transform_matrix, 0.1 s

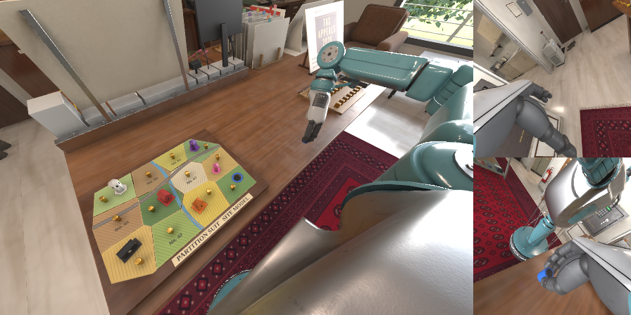R 349 -480 66, 0 0 -100, -46 89 0, 15, tips 15 31 124, 24 60 126, 7 61 125. L 95 539 309, 0 0 -100, -78 -63 0, 96, tips 15 12 123, 21 -106 124, 4 -106 125. Base. Head -39 52. Camera 199 -48 436, 48 -39 -78, -63 -78 0
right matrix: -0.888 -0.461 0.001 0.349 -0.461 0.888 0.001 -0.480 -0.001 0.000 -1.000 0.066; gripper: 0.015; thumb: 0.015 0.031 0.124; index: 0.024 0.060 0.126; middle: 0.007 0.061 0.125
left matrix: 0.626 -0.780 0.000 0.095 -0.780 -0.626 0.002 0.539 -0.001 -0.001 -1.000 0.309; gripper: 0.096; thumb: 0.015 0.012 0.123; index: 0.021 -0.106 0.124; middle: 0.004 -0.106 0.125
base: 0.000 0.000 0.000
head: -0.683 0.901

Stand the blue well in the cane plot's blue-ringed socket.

right matrix: -0.810 -0.587 -0.006 0.354 -0.587 0.810 0.006 -0.446 0.001 0.009 -1.000 0.100; gripper: 0.001; thumb: 0.016 0.042 0.121; index: 0.023 0.055 0.124; middle: 0.006 0.057 0.124
left matrix: 0.626 -0.780 0.000 0.095 -0.780 -0.626 0.001 0.539 -0.001 -0.001 -1.000 0.309
